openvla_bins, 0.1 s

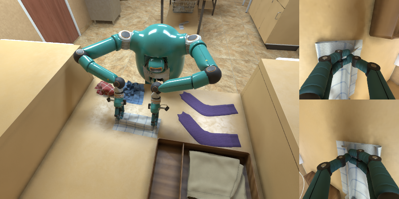R -200 121 1010, -7 94 33, 21 -31 93, 0, tips 0 -4 142, 12 7 144, -12 6 145. L 26 155 968, -7 94 33, -21 31 -93, 0, tips 0 3 142, 12 -5 146, -12 -3 144. Base. Camera 878, -5 -64 -77

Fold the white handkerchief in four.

128 131 128 134 129 128 0 128 128 128 128 128 128 128 128 128 127 131 128 134 129 127 1 128 128 128 128 128 128 128 128 128 128 128 128
